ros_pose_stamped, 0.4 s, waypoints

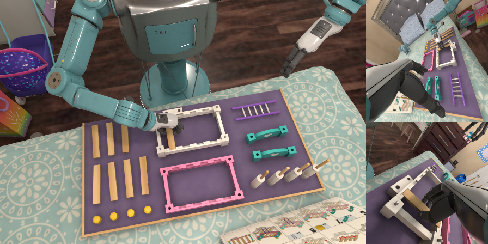R 538 -76 62, 3 2 -100, -2 100 2, 21, tips 16 29 124, 24 65 125, 6 65 125. L 488 341 288, 0 0 -100, -54 84 0, 96, tips 15 12 123, 24 -105 124, 6 -106 125. Base. Camera 916 -65 876, -45 5 -89, 18 98 -3
right_pose: {position: {x: 0.5382, y: -0.0756, z: 0.0621}, orientation: {x: -0.012, y: 1.000, z: 0.008, w: 0.017}}
right_gripper: {position: 0.0215}
right_thumb: {thumb_x: 0.0156, thumb_y: 0.0286, thumb_z: 0.1241}
right_index: {index_x: 0.0240, index_y: 0.0653, index_z: 0.1253}
right_middle: {middle_x: 0.0058, middle_y: 0.0649, middle_z: 0.1253}
left_pose: {position: {x: 0.4885, y: 0.3406, z: 0.2876}, orientation: {x: -0.280, y: 0.960, z: 0.001, w: 0.002}}
left_gripper: {position: 0.0960}
left_thumb: {thumb_x: 0.0151, thumb_y: 0.0120, thumb_z: 0.1231}
left_index: {index_x: 0.0240, index_y: -0.1054, index_z: 0.1244}
left_middle: {middle_x: 0.0062, middle_y: -0.1062, middle_z: 0.1253}
base: {forward: 0.0000, left: 0.0000, turn_left: 0.000}

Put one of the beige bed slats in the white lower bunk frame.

right_pose: {position: {x: 0.5382, y: -0.0757, z: 0.0622}, orientation: {x: -0.012, y: 1.000, z: 0.008, w: 0.017}}
right_gripper: {position: 0.0288}
right_thumb: {thumb_x: 0.0156, thumb_y: 0.0247, thumb_z: 0.1241}
right_index: {index_x: 0.0241, index_y: 0.0702, index_z: 0.1252}
right_middle: {middle_x: 0.0058, middle_y: 0.0685, middle_z: 0.1253}
left_index: {index_x: 0.0232, index_y: -0.1057, index_z: 0.1242}
left_middle: {middle_x: 0.0057, middle_y: -0.1062, middle_z: 0.1253}
